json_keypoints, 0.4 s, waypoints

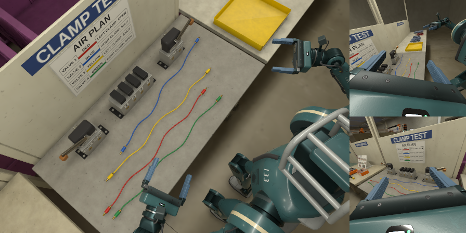R 326 -348 407, 86 51 -7, 51 -85 8, 110. L 364 238 435, 29 -95 -8, -88 -23 -42, 110. Base. Camera 283 322 1213, 22 -27 -94, -79 -62 -1
{"right": {"points": [223.4, -409.1, 415.0, 293.1, -292.5, 401.5, 359.8, -403.7, 411.8]}, "left": {"points": [330.2, 352.8, 445.3, 307.4, 223.5, 408.0, 421.6, 253.0, 462.8]}, "base": [0.0, 0.0, 0.000]}

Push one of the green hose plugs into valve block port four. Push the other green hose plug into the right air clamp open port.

{"right": {"points": [267.2, -395.0, 326.5, 351.9, -292.9, 346.3, 401.2, -400.8, 330.0]}, "left": {"points": [361.2, 356.0, 421.1, 368.7, 228.6, 379.4, 469.2, 276.3, 426.0]}, "base": [0.2, 0.1, 0.000]}
